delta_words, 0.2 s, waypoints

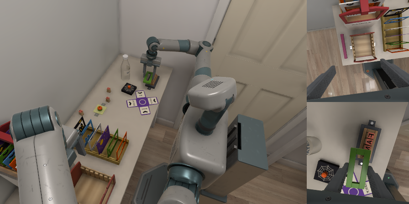R 68 882 975, 0 100 -1, 98 0 -22, 53. L -186 584 191, 0 100 0, 29 0 96, 128. Base. Camera 989, 9 76 64, 99 -11 0

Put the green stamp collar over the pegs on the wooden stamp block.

R right 34 down 13 away 54 cw 4 close 10 L right 0 tipaway 0
